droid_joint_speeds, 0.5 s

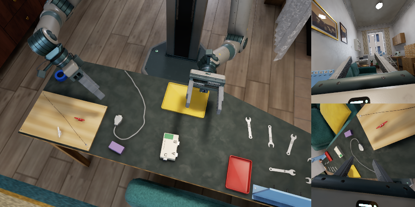R joints 56 37 -40 88 83 -91 76, 683 -197 142, 8 53 -84, -59 -65 -47, 76. L joints 8 11 -17 117 -57 -26 -117, 692 209 234, 94 5 33, 4 -100 4, 90. Torso joints 665. Camera 1043 179 900, -43 -16 -89, -28 96 -4

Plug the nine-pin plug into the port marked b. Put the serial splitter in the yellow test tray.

[0.25, -0.28, -0.46, -0.04, -0.54, -0.12, -0.38, 0.54, 0.32, -0.02, -0.33, -0.06, 0.85, -1.03, -0.58, 0.30, 0.000]
